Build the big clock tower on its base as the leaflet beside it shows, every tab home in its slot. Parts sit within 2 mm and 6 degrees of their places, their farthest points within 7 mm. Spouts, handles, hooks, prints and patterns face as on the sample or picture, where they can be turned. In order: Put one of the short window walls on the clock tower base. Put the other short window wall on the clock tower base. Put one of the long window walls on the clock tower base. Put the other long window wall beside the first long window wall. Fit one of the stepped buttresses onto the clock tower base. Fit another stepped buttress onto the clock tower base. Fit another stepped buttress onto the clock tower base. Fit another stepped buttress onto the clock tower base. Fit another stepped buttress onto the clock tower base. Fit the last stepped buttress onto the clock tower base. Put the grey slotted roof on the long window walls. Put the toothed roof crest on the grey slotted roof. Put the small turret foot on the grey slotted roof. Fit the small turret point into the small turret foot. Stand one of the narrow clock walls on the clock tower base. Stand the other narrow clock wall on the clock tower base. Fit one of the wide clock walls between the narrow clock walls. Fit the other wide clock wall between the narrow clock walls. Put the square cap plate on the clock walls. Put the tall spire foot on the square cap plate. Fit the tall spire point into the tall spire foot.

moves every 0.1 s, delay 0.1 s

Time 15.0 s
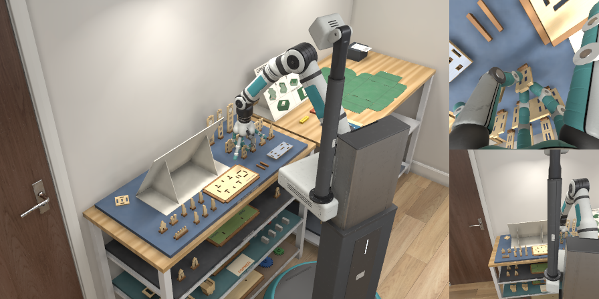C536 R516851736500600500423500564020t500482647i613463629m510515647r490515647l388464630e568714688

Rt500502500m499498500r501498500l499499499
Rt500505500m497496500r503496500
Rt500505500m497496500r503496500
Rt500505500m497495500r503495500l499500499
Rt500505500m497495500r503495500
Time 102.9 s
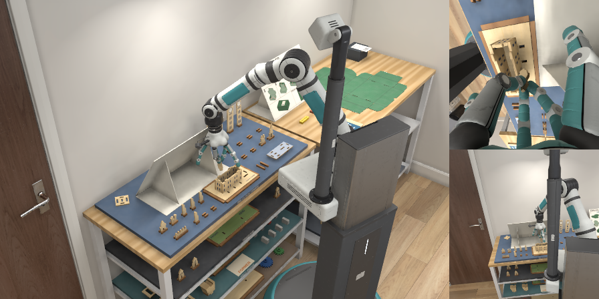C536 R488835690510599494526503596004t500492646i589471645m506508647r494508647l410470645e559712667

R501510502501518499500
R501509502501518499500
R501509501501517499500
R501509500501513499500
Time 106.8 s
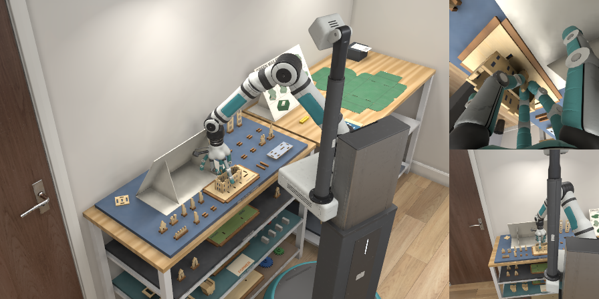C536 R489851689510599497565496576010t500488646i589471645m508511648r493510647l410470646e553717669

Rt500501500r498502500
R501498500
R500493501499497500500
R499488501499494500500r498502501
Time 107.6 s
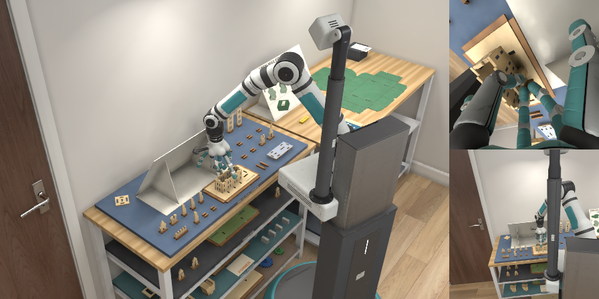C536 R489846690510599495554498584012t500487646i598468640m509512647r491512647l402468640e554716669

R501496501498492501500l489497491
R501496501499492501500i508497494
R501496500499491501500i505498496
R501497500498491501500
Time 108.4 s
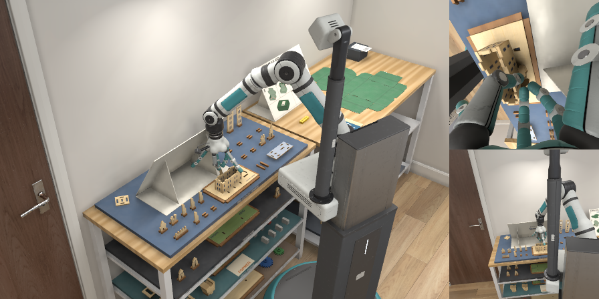C536 R488844691510599493530504595013t500486647i611464630m508512647r491512646l392465633e555715669

R501498500499496500500
hold
hold
Rt500502500m499498500r501499500l495498496
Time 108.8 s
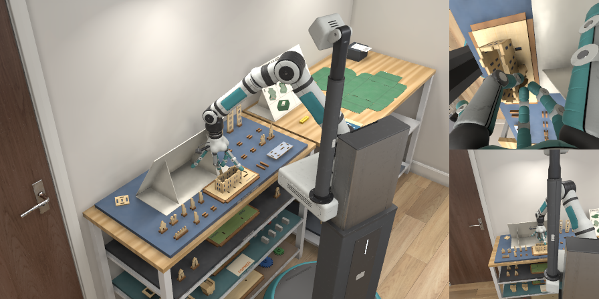C536 R488844691510599492525505597013t500486647i611464631m508512647r491512646l392465633e555715670

Rt500505500m497496500r503496500
Rt500505500m497496500
Rt500505500m496495500r503496500
Rt500505500m495494501r504495500
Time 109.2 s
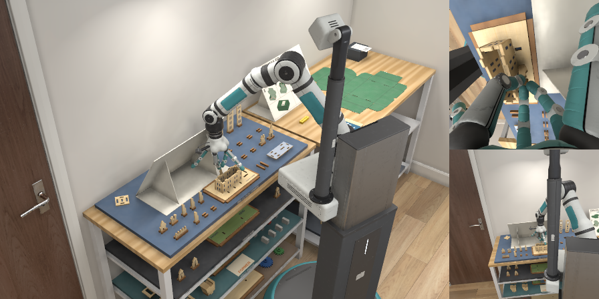C536 R488844691510599492525505597005t500491647i611464631m507509647r493509647l388464630e555715670

Rt500505500m495494501r505495502
Rt500504498m494494498r506494499
R502502499t500516490i499500500m487484491r511487489l504501504
R502505499t500517489i495502504m486484490r512486488l506502505
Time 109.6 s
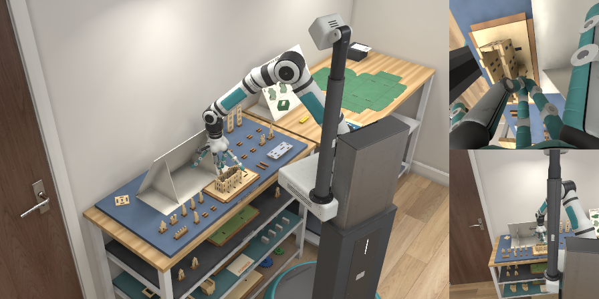C536 R488844691510599492525505597000t500494647i611464631m506505650r494505650l387463629e555715670

R503505499t500514492i491503507m488487492r510490491l506502505
R503503498t500506497i490503507m493494496r506495496l506502505
R505501496i499500501m493493496l506502505
R507502494i506498495l506502505
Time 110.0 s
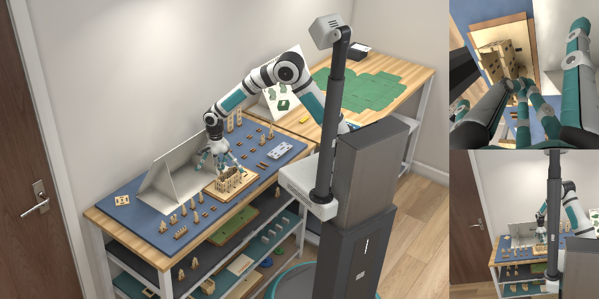C536 R489846690510599492525505597000t500495647i597469642m506504650r493505649l394466635e555716670

R507502495i510497492l502501501
R506502496i509497493l498499498
R504503497l496499497
R502505499i507498494l496499497
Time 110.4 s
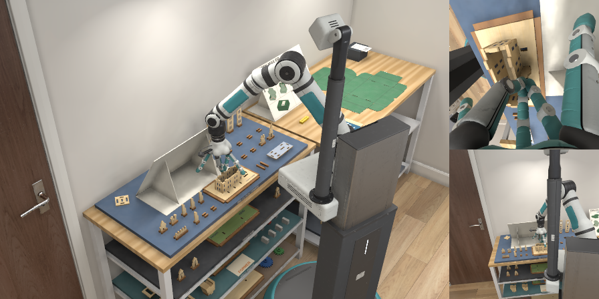C536 R491846688510599492525505597000t500495647i603466637m506505651r493505649l397466637e556715669

R502507500
R502507500
R502505500
Rm492492495l499499499
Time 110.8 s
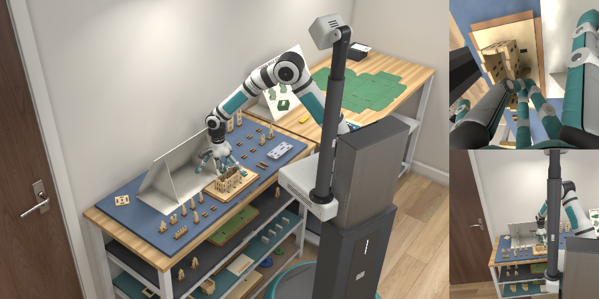C536 R491848688510599492525505597000t500496646i605466636m506505651r494505649l394466635e555716669

R503503499
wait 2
R502494500
R501485500
R500480501t500505497m493493496r506495496
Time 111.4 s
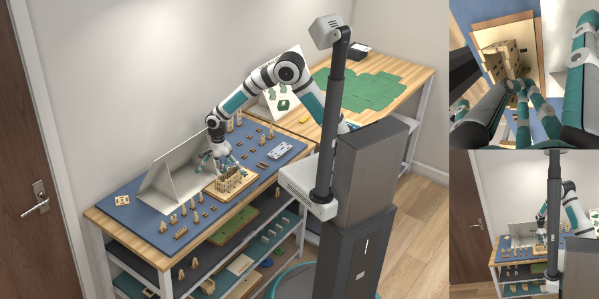C536 R491847688510599492525506597000t500496647i605466636m506505651r493505649l393465634e555715669

R500481501t500506496m492493495r507495495
R501488501t500507496m492492495r508494495
Rt500509495m491491494r508493494l500501500
Rt500510494m491490494r509492494l501501501
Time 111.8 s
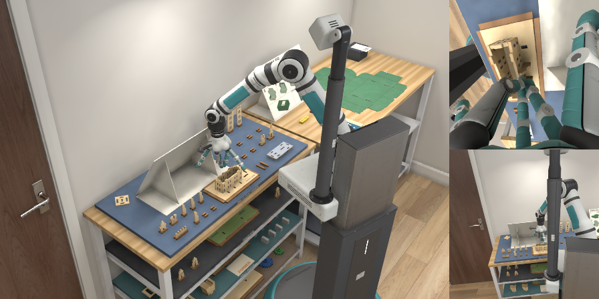C536 R491841689510599492525505597000t500495647i605466636m505504650r493505649l393465634e558713668

Rt500511494i503499497m490490493l502501501
R501499499t500508495i500499500m491491494r508493494l506502504
Rt500503498i499500501m495496497r505497497l506502504
Rt500503498i502500499m495497497r505498497l503501503
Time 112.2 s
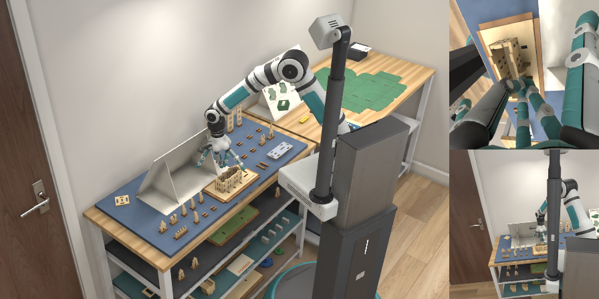C536 R490841689510599492525505597000t500495647i604466637m505504650r493505649l397467637e558713668

Ri503500498l500500501
Rr506497497
Rt500503497i502499498
R501497499500499501500l499500499
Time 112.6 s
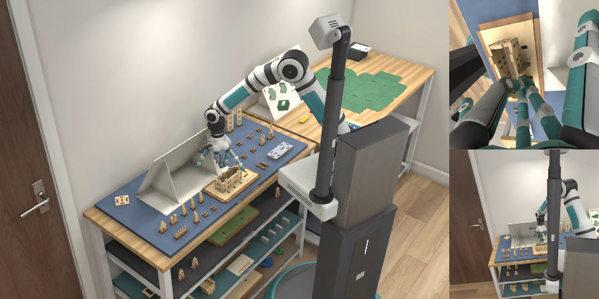C536 R490841689510599492525505597000t500494647i606466636m505504650r493505648l398467638e558713668

R500489496501495501500t500499498i502499498m498501499r503500498l497499497
R498481490501491501500t500492500i504499497m502508500r499506499l492497494
R493480478501487501500t500487500m503509496r496510498l490496492
R488482467501484501500m503509496l492497493
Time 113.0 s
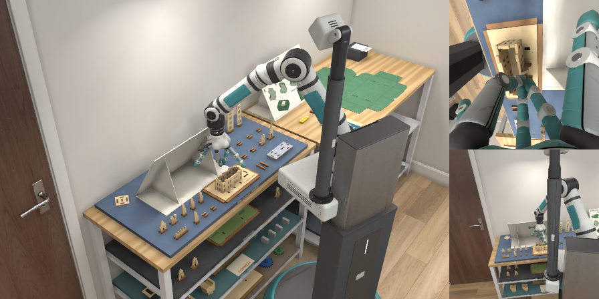C536 R489835685509599494515505599004t500489646i606466636m505505650r492507647l393465634e560711666

R485488461501482501500t500494500i504498496m508514500
R484493458501482501500t500499500i504498496m505508500
R484497458501482501500m503504500l497499497
R485499459501482501500m500500499
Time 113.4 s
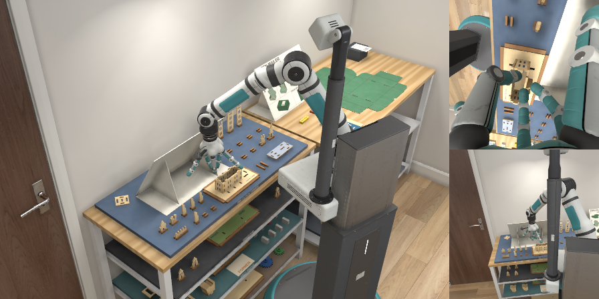C536 R482831668509600498488503599023t500480646i609465633m511517647r489514646l390464631e560710659

R485501459501482500500t500501500i504499496m500499500
R484501458501482500500r501500500
R484503458500482500500
R485504459500482500500i502499498
